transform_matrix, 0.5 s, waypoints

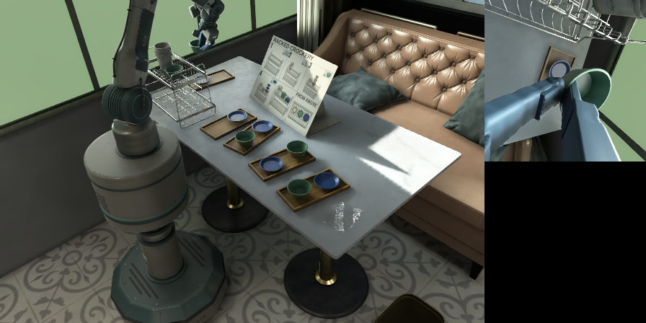R 545 317 989, -1 50 -87, 4 87 50, 4. Base. Camera -389 -1217 1717, 46 64 -62, 78 -63 -7
matrix: -0.999 0.036 -0.007 0.545 0.028 0.867 0.498 0.317 0.024 0.497 -0.867 0.989; gripper: 0.004
base: 0.000 0.000 0.000

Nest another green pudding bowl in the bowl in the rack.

matrix: -0.999 0.028 -0.017 0.428 0.017 0.873 0.487 0.289 0.028 0.486 -0.873 1.028; gripper: 0.000
